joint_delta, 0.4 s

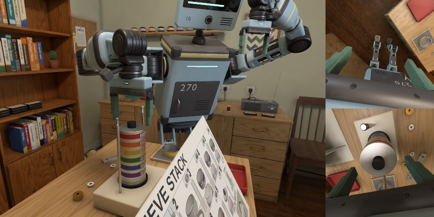R joints 117 62 -83 89 -88 101 -113, 513 -418 249, -1 0 -100, -63 -77 0, 99. L joints 137 32 -66 109 126 -115 90, 340 136 456, 0 0 -100, 0 -100 0, 110. Torso joints 445. Base. Camera 1064 -497 421, -92 29 -25, 30 95 2

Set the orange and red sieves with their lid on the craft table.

R496497498493492493496500
